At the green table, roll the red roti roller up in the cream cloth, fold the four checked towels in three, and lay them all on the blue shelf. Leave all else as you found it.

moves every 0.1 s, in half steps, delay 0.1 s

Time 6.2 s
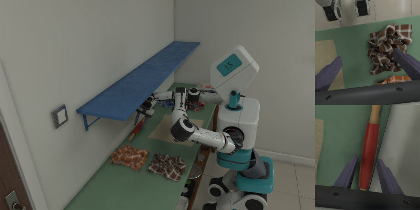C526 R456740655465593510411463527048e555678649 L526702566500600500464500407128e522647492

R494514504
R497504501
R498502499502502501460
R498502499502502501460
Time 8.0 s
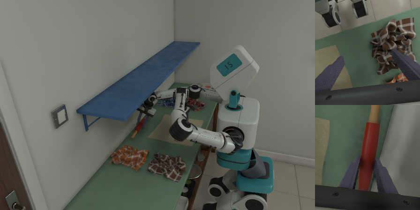C526 R460737655464593511412462527035e558674657 L528705569500600500448500415107e521648494

R554490501498502495500 L509514515500530500481
R555492504497502492500 L509514515500530500500
R558492507498502490500 L511512515500530500500
R558494507498502490500 L511512515500530500500
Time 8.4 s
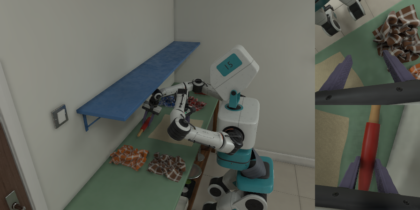C526 R472735655468594510410466529035e565667668 L530707572500600500430500429077e519650498

R560494506498504490500 L509512515500530500500
R564496508496504490500 L510512517500530500500
R564496508496502490500 L510512517500530500500
R563498505496502490500 L508512517500528500460e496502516
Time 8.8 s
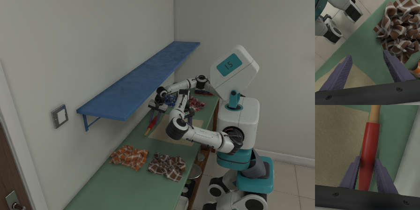C526 R485734657474596509409473532035e572663676 L532710576500600500415500447077e517652502

R562498502498502490500 L509514515500528500460
R563500501498502490500 L509512515502530501460
R563500501496502490500 L511514515502530501460
R565500499495502487500e530490521 L511516515500530500480
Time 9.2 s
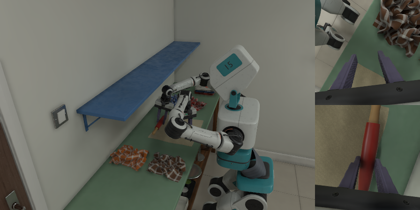C526 R499734657481598507408480534035e579661683 L534713579500600500405500468041e516653506

R567502496495500487500e527488518 L511516515500530500500
R569504497495500485500e528496521 L510514517500530500500
R569504497495502487500e526498520 L510516517500530500500
R570508495495502487500e528500521 L510516517500530500500
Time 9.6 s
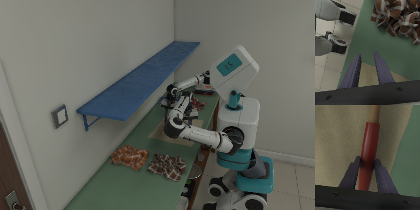C526 R514734656490599503407490535035e586660687 L536716582500600500400500490032e514655511

R568508494497500488500 L511516515500530500500
R565508491498500490500 L509516515500530500500
R559510488497502492500 L509518515500530500500
R556512487 L509516515500530500500
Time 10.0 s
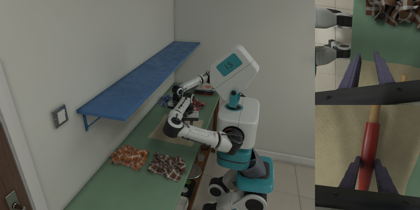C526 R528736654498600501407498536035e593660692 L539720586500600500401500513032e513657515

R547518487499500497500 L509514515500526500500
R540522489 L508514512500522500500
R530522491 L505512509502518501500
R520516493 L504508506502514501500
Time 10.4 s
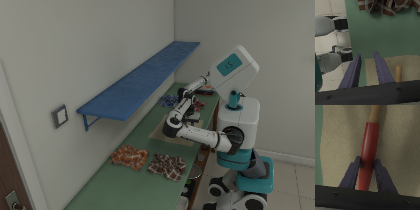C526 R538741652499600500407499536035e598661695 L541723589500600499405500532032e512660520

R511508494
R503502497
hold
hold
hold
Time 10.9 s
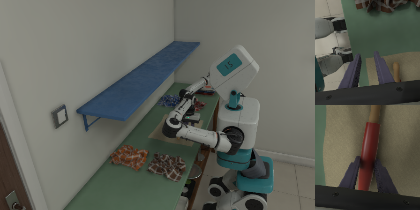C526 R540742651500600500407500536035e599662696 L541724589500600500407500536032e512661520

R500500500
R500502500
R500504500
R500504500
R500504500
R500504500
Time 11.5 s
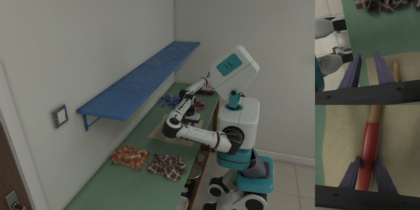C526 R540743651500600500407500536035e599663696 L541724589500600500407500536032e512661520

hold
R500500500
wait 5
R499500502500500500516
R499500502501500498500
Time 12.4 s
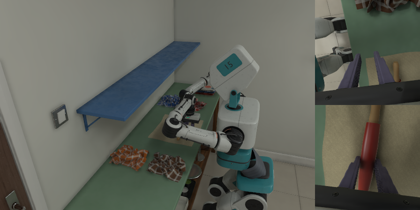C526 R540743651500600500407500536035e598663696 L541724589500600500407500536032e512661520

hold
hold
hold
hold
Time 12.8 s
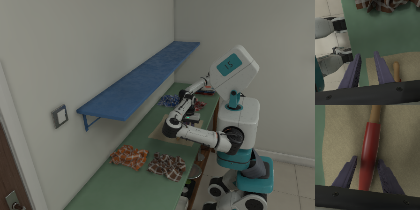C526 R540743651500600500407500536051e598663696 L541724589500600500407500536032e512661520

hold
hold
R501480498 L501502503500500500504
R501460498499500502485 L501502507
R503454499 L505506515
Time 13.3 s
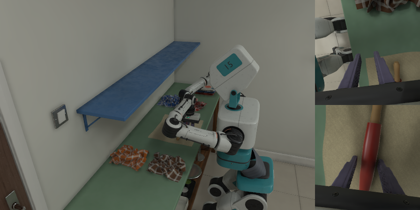C526 R540742651500600500407500536051e598662696 L541724590500600500407500536032e512661520

R509464504 L506510522
R526478515 L510516533
R547490528 L514520545
R562496539 L515524552
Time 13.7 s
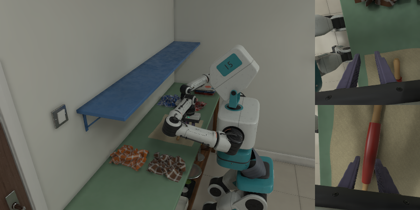C526 R542734652499600500407499536036e603660697 L542726594500600500407500536036e512662526

R570498545 L516526555
R569502542 L514528554
R566510539 L513528551
R562522537e573530513 L509530550e514508545
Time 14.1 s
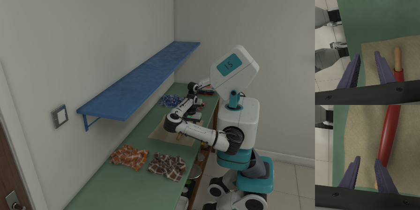C526 R557733661499600500407499536036e620665703 L546732606500600500407500536036e514665538

R555530534 L509534545
R538534523 L506536531
R521536511 L504538517
R509534504 L501536507
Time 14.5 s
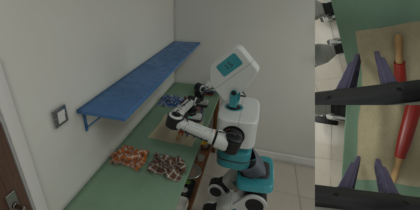C526 R568739667499600500407499536036e634672705 L548739615500600500407500536036e517668547

R503528503 L501530503
R502518501 L502516501
hold
L500500500
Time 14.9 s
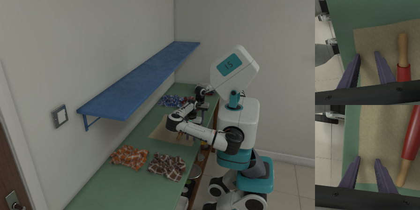C526 R570745668500600500407500536036e635675705 L548745616500600500407500536036e516671548

hold
hold
R500502500 L500502500
R500504500 L500504500
R500506500 L500504500
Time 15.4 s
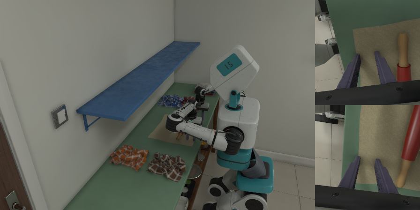C526 R570746668500600500407500536036e635675705 L548746616500600500407500536036e516671548

R500506500 L500504500
R500506500 L500504500
R500508500500500500495 L500504500500500500496
R499506502
R497506501500500500490 L497506501500500500492
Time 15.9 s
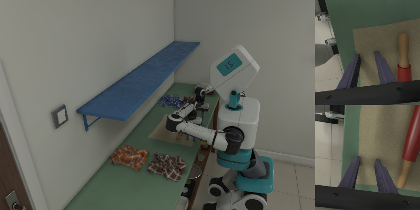C526 R570746668500600500407500536036e635675705 L548746616500600500407499536036e516671548

R497506503 L493504501500500500500
R494506504500500500496 L492504503500500500494
L492506503
R494506504499500502495 L493506501499500502495
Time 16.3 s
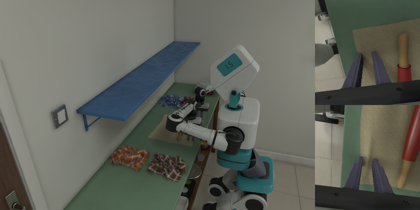C526 R569746668500600500407500536023e634675705 L548746616500600500407500536023e516672548

R492506503 L492506503
R492506503500500500495 L492506503500500500496
L490506502
R494504504500500500496 L490506502499500502495
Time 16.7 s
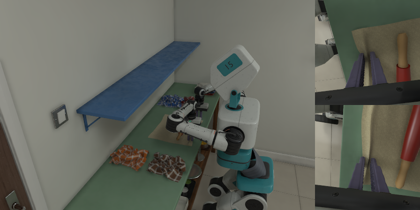C526 R569746668500600500407500536014e634675705 L548746616500600500407500536014e516672548

R492504503
R494504504499500502495 L493506501502500501495
R491504505501500503495 L490506502
R491504505 L488506503
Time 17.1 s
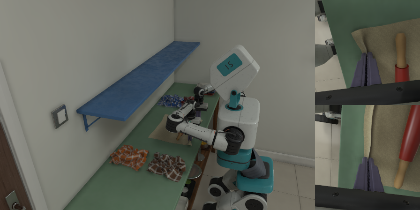C526 R568746669500600499407500536002e633675705 L547746617500600500407500536002e516672548

R491506505
L493508501499500502500
hold
hold
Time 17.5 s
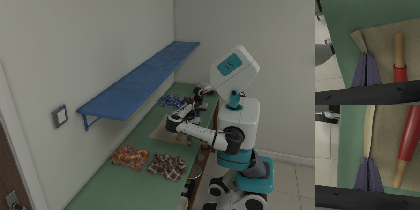C526 R567746669500600500407500536002e633674705 L546746617501600500407500536002e516672548

R491496505500502500500 L493500501
R486488507 L488490502499498502500
R484478506 L488478503
R484470506 L488470503
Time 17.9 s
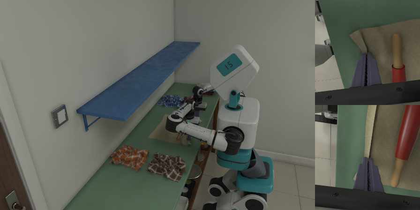C526 R566745670500600499407501536002e632674705 L545746617500600500407500536002e516672548

R482466507 L483468504
R479466508 L480466507
R476470510 L477470508
R474474511501500498500 L475474509498500499500
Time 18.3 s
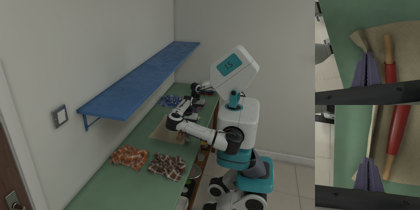C526 R562738671500600499407500536002e629671705 L541739619500600500407500536002e516669548

R472478510499500493500 L471478512496500494500
R469482511498500490500 L469482511496500490500
R469490513496500490500 L467492512497500488500
R469498513495500487500 L467498512495500487500
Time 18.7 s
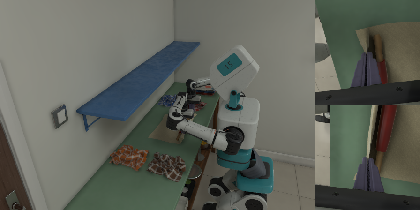C526 R556733673504600498407505536002e622668704 L535733621504600498407505536002e517669549

R469506513495500485500e447486486 L467504512495500487500
R469510513495500485500e446486484 L469508511495500485500
R469512511495500485500 L469512511494500484500
R471516512495500485500 L471516512493500486500
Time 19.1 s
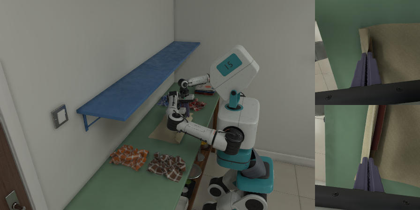C526 R549734676515599494408516536002e611665701 L528734624515599494408516535002e518672552

R476518510497500488500 L476520510496500490500
R482520507497500492500 L482520506497500492500
R487518505497500492500 L486518503496500494500
R491514505 L490514504498500495500
